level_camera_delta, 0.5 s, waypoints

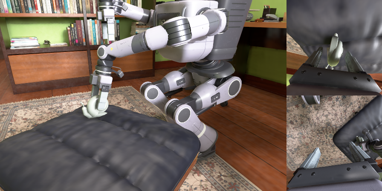R -171 80 990, 0 100 0, 41 0 -91, 94. L -193 323 755, -24 96 -15, 54 0 -84, 74. Camera 806, 0 36 93, 100 0 0

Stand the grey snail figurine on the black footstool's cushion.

R500499500500500500500 L495520497500500500454
